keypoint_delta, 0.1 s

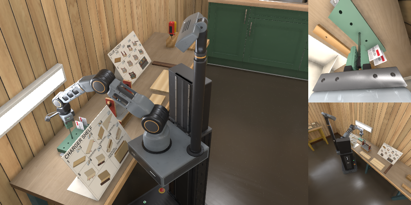R -555 1167 1322, 1 100 1, -60 0 80, 9. Base. Camera 1305, -3 61 79, 100 5 0

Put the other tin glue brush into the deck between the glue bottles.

R502478498493500511503500496 B500500500
